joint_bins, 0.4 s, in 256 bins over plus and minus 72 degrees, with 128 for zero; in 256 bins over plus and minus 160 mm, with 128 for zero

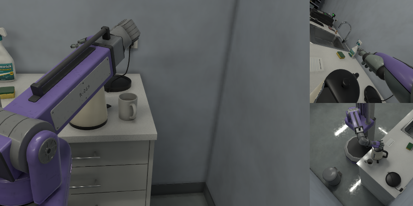R joints -58 103 53 57 -84 -68, 192 560 1166, -28 25 -92, -60 71 38, 0, tips 64 96 80, 24 89 110, 4 93 116, -14 87 111, -33 77 96. Torso joints 685. Camera 237 -609 1585, 16 88 -45, 99 -15 6

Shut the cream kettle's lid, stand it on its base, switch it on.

126 117 179 140 120 156 0 128 128 128 128 128 128 128 128 128 128 128 128 128 128 128 128
